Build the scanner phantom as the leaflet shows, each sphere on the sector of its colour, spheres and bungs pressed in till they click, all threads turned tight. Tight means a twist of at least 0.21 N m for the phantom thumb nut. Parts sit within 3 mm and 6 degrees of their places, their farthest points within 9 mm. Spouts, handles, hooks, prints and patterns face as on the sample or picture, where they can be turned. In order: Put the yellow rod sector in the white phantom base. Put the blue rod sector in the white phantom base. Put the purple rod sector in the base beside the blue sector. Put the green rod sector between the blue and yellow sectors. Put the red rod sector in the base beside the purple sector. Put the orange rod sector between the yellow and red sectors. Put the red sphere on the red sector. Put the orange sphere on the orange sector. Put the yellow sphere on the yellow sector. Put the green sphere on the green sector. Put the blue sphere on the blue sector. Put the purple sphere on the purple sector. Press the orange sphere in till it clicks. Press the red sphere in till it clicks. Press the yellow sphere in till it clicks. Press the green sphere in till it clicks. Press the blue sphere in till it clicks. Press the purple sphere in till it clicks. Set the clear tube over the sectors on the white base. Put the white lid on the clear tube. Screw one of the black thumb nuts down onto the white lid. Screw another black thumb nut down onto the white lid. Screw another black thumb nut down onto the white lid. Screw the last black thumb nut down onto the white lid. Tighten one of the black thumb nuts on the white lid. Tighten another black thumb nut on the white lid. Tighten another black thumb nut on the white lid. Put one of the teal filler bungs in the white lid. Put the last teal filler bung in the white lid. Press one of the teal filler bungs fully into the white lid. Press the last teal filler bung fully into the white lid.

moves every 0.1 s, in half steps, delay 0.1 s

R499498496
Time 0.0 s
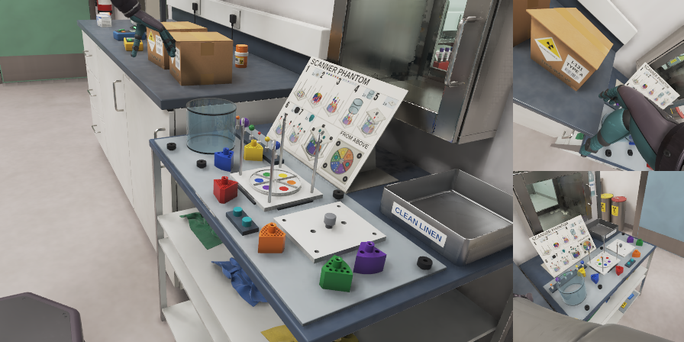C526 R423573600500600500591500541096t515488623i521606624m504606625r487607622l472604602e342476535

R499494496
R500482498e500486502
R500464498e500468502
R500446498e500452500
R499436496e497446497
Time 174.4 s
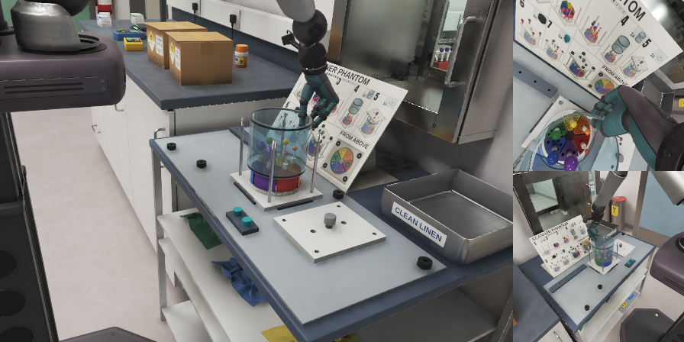C526 R538591504468594485582535545002t515539624i523556625m506556626r490543556l478542551e483463476

hold
R498506498
R498516498
R497524497
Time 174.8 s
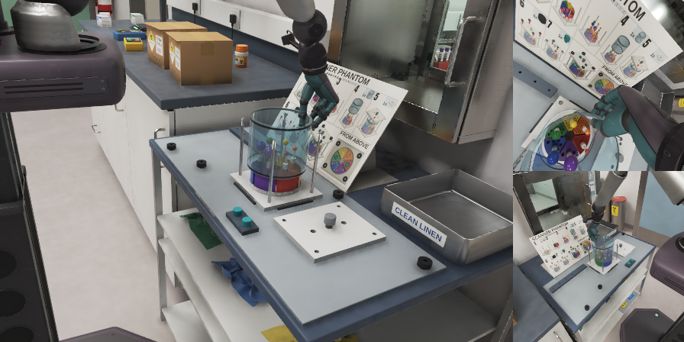C526 R538591505468594485582535545002t515539624i523556625m506556626r490543556l478542551e483464476

R499526496
R499524496
R500522498
R500518498
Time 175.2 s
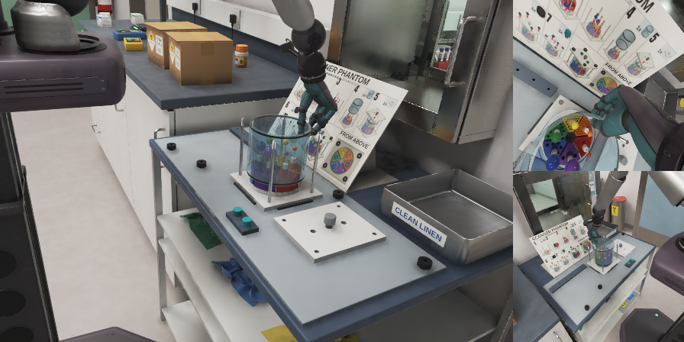C526 R538597504468593484582535545002t515539624i523556625m506556626r490543556l478542551e485467477

R498516498
R498516498
R500516498
R500518498
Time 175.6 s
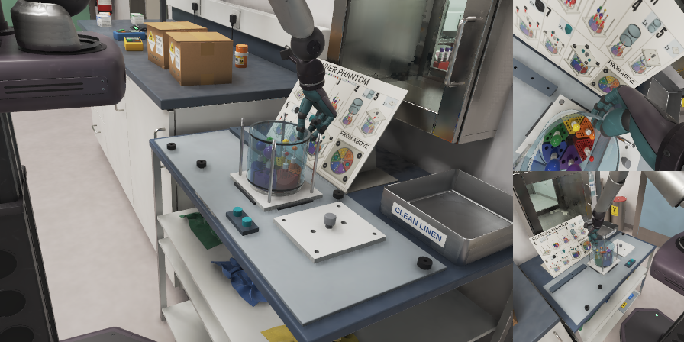C526 R538600504468593485582535545002t515539624i523556625m506556626r490543556l478542551e487470477

R499518496
R499512496
hold
hold
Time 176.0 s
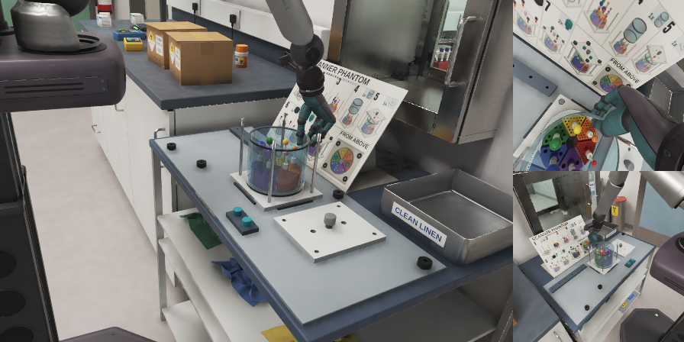C526 R538603504468594485582535545002t515539624i523555625m506555625r490543556l478542551e488472477

hold
R498502498500502500500t501514495i499492497m500492496
Rt500505499i500497499m500497499
Rt500499500i500501500m500501500
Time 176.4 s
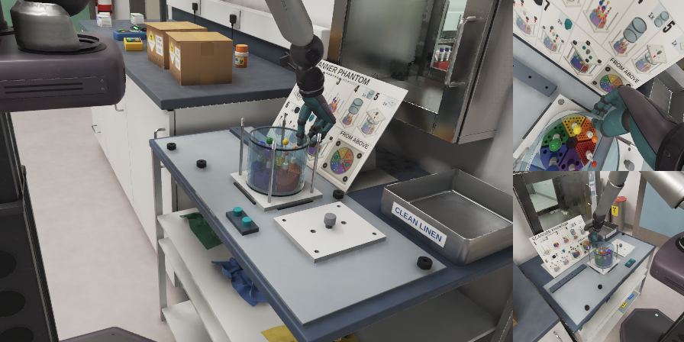C526 R538604504468594485583535544003t515538624i523555625m506555625r490543556l478542551e488472478

Rt500498500i500504500m500504500
Rt500497499i500506500m500506500
Rt500495499i500506500m500506500r500498503l500498504
Rt501495500r500497504l500499503
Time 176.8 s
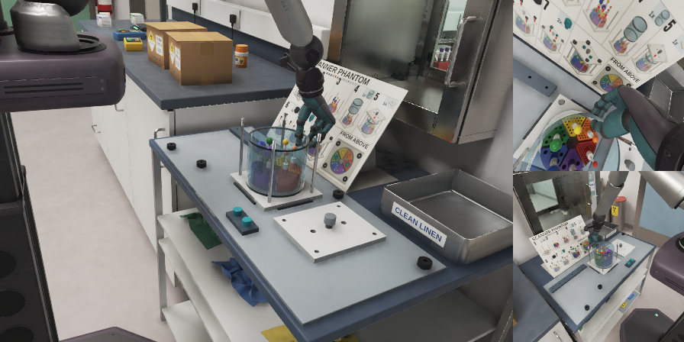C526 R538604504468594485582535544013t514534624i523561625m506561625r490542557l478541552e488472478

Rt501498500r500500505l501498506
Rt500500501r500499504l500499503
Rr500500502l500500503
Rr500500502l500500502
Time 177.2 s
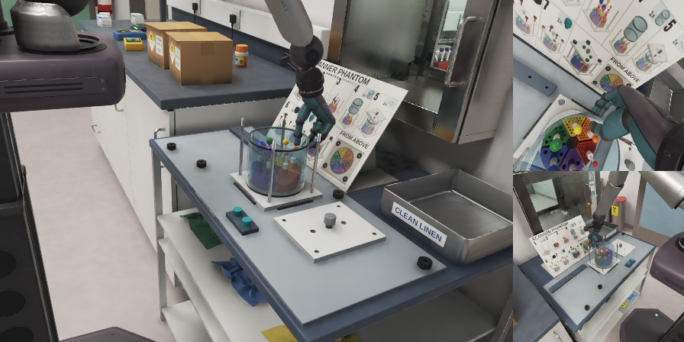C526 R538604504468593485582535544016t515531625i523563625m506563625r490541562l478540557e488472478

Rr500500502
Rr500500502
Rr500500502l501500501
R500494498t500494500i501505500m500505500r500500502
R500476498t500492500i501508500m500508500
R500454498
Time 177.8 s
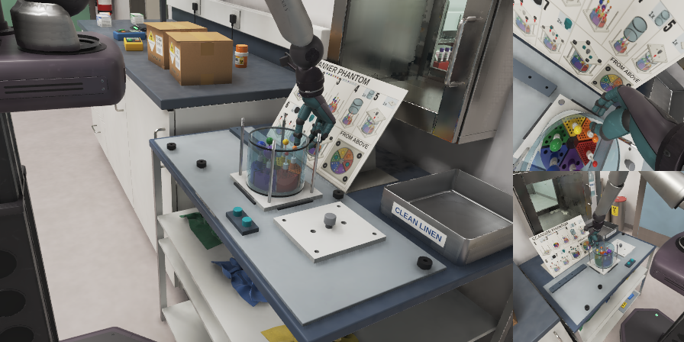C526 R538603504468593485582535544025t515527625i524567625m506567625r490541566l479540559e488471478

R498424498i500503500
R499402494
R502394481503498495500
R503404460504498491500
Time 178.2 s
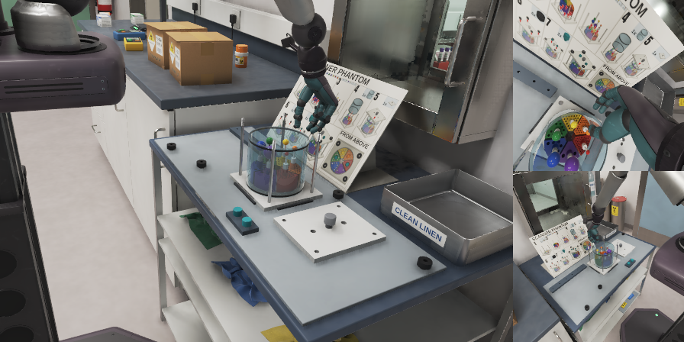C526 R538588504469594485583534545032t515524625i524570625m506570625r490541566l479540559e481461475

R510436426506500488500
R516468396508500488500
R520492377507500486500
R520498370507500486500
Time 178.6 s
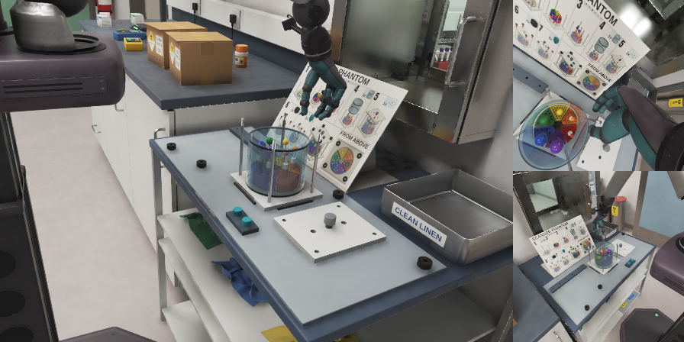C526 R541580488476597489585526546032t515524625i524570625m506571625r490541566l479540559e481453459

R520498370507500486500
R518502371507500486500
R519512373507498486500
R516528380509498484500
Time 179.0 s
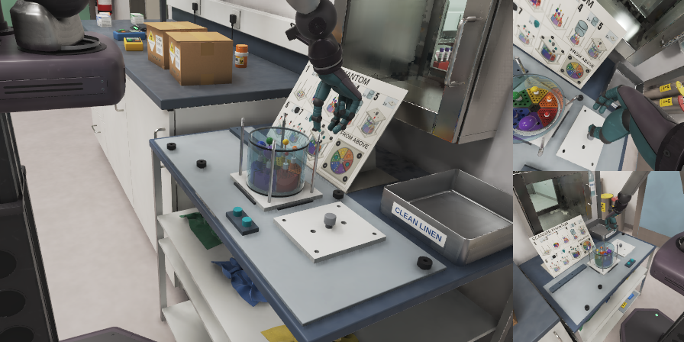C526 R546580465485599493587516547032t515524625i524570625m506571625r490541566l479540559e484452434

R513556395509500484500
R511580413510500481500
R507604441509500484500
R502614465509500484500
